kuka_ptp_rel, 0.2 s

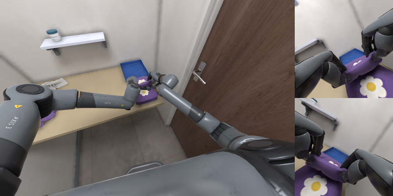R joints 18 34 -30 100 14 -39 40, 668 -151 117, 37 25 -89, 90 13 41, 1, tips 16 40 122, 24 58 126, 6 57 126, -13 49 121. L joints 77 33 -104 93 7 -65 128, 651 -41 114, 42 -14 -90, -91 -13 -41, 1, tips 20 -33 123, 24 -52 125, 6 -49 124, -13 -47 121. Torso joints 684. Base. Head -12 52. Camera 124 -16 632, 60 -13 -79, -21 -98 0

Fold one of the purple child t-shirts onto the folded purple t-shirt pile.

R: PTP_REL {A1 -2.13, A2 -0.23, A3 0.16, A4 0.71, A5 -1.59, A6 1.21, A7 0.09}
R: GRIP(0.0)
L: PTP_REL {A1 -1.10, A2 -0.45, A3 -0.36, A4 0.39, A5 -1.26, A6 -1.02, A7 0.79}
L: GRIP(0.0)
